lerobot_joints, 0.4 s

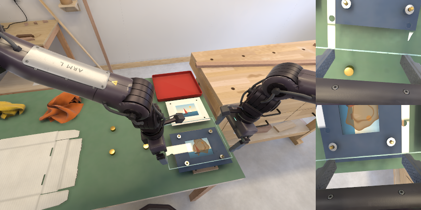R joints 110 62 -122 113 -66 13 -143, 423 -250 79, -4 21 -98, 98 21 0, 110. L joints 111 20 -119 120 -50 2 -70, 369 -4 78, 5 -20 -98, -98 -21 0, 110. Torso joints 715. Base. Head 2 50. Camera 132 -1 601, 64 3 -77, 4 -100 0
{"right_j1.pos": 110.3, "right_j2.pos": 62.3, "right_j3.pos": -122.1, "right_j4.pos": 112.7, "right_j5.pos": -66.1, "right_j6.pos": 12.9, "right_j7.pos": -142.8, "right_grip.pos": 100, "left_j1.pos": 110.8, "left_j2.pos": 19.9, "left_j3.pos": -119.2, "left_j4.pos": 119.9, "left_j5.pos": -50.2, "left_j6.pos": 2.4, "left_j7.pos": -70.4, "left_grip.pos": 100, "t1.pos": 714.9, "forward.pos": 0.0, "left.pos": 0.0, "turn_left.pos": 0.0, "pan.pos": 2.1, "tilt.pos": 50.0}

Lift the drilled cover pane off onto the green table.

{"right_j1.pos": 105.3, "right_j2.pos": 46.7, "right_j3.pos": -116.3, "right_j4.pos": 111.1, "right_j5.pos": -61.8, "right_j6.pos": 12.3, "right_j7.pos": -128.3, "right_grip.pos": 100, "left_j1.pos": 115.2, "left_j2.pos": 38.3, "left_j3.pos": -127.0, "left_j4.pos": 125.5, "left_j5.pos": -49.2, "left_j6.pos": 3.2, "left_j7.pos": -85.0, "left_grip.pos": 100, "t1.pos": 714.0, "forward.pos": -0.1, "left.pos": 0.0, "turn_left.pos": 0.0, "pan.pos": 2.0, "tilt.pos": 50.0}
